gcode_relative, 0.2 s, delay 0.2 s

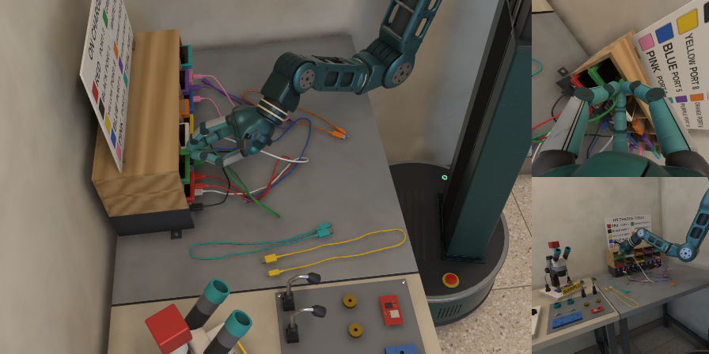R 539 355 200, 91 22 -35, 37 -80 47, 2, tips 0 -10 153, 8 5 153, -8 5 152. Base. Camera 245 1081 1058, 13 -61 -78, -99 -14 -6

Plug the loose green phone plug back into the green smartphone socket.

G91 G1 X-3.0 Y0.2 Z-2.3 A0.0 B0.0 C0.0 S0.0
